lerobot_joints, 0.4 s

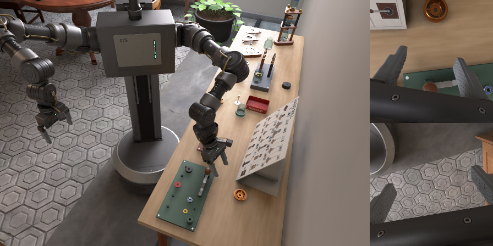R joints -47 136 40 119 -61 17 100, 458 -358 961, 0 0 -100, 83 -56 0, 110. L joints 98 21 -124 84 -67 -19 16, 653 303 831, 38 33 -86, 66 -75 0, 69. Torso joints 680. Base. Camera 1276 7 1764, -70 14 -70, 17 98 3
{"right_j1.pos": -47.3, "right_j2.pos": 136.0, "right_j3.pos": 40.0, "right_j4.pos": 119.0, "right_j5.pos": -60.8, "right_j6.pos": 17.3, "right_j7.pos": 100.4, "right_grip.pos": 100, "left_j1.pos": 97.8, "left_j2.pos": 21.1, "left_j3.pos": -124.4, "left_j4.pos": 83.8, "left_j5.pos": -67.2, "left_j6.pos": -18.7, "left_j7.pos": 15.5, "left_grip.pos": 63, "t1.pos": 680.4, "forward.pos": 0.0, "left.pos": 0.0, "turn_left.pos": 0.0}

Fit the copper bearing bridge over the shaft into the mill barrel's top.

{"right_j1.pos": -47.5, "right_j2.pos": 136.1, "right_j3.pos": 40.0, "right_j4.pos": 118.8, "right_j5.pos": -60.8, "right_j6.pos": 17.4, "right_j7.pos": 100.3, "right_grip.pos": 100, "left_j1.pos": 97.1, "left_j2.pos": 20.2, "left_j3.pos": -124.6, "left_j4.pos": 77.1, "left_j5.pos": -65.2, "left_j6.pos": -16.3, "left_j7.pos": 10.4, "left_grip.pos": 63, "t1.pos": 680.4, "forward.pos": 0.0, "left.pos": 0.0, "turn_left.pos": 0.0}
